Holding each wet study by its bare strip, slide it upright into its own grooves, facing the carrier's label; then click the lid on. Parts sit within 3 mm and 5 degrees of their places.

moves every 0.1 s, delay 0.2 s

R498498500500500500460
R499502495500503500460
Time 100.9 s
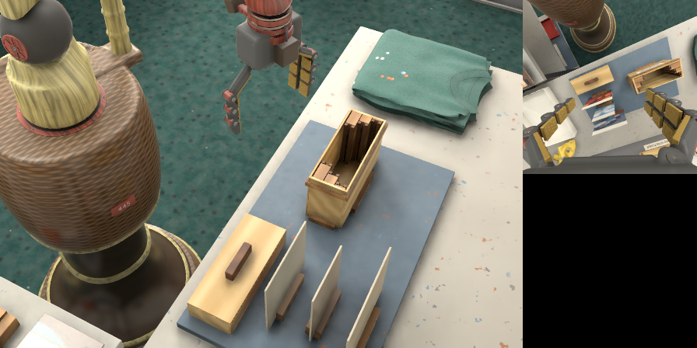C550 R501682434499600500574500568132e414569474

R501509488500508499460
R503515482500513499500
R504517478500516499500
R504517478500517499460
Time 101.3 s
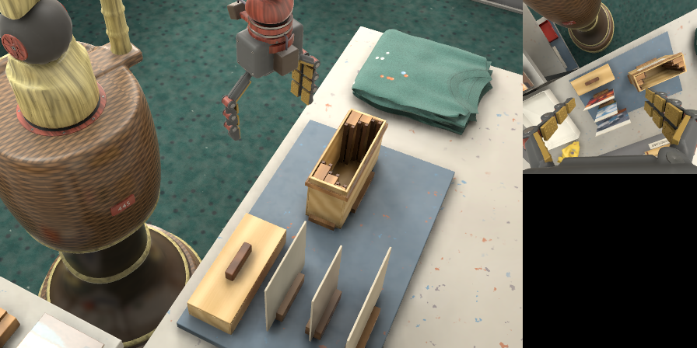C550 R502685430500600501580500559129e418570472

R502517479500518499460
R502515481500518499460
R502515481499518499460
R503514481499517499460
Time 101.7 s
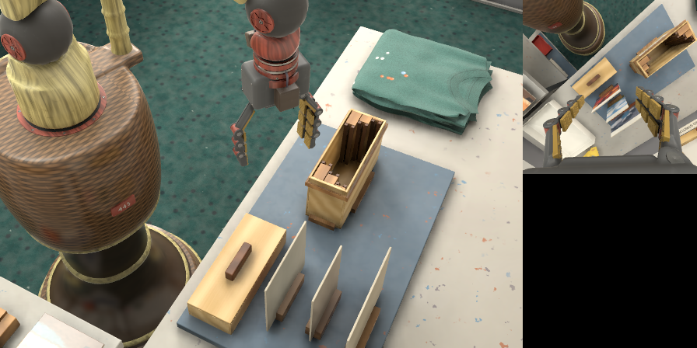C550 R504693421500600502593499537095e424572466

R502515481500517499460
R502514481500518499460
R502515482499518499461
R503515482499518499500
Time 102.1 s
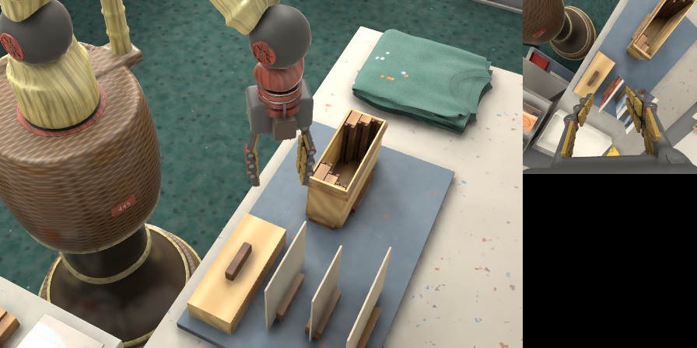C550 R506700413501600501599499511058e429575461

R503515483500518499500
R503516483500518499500
R501519484499518499500
R502522485499517499500
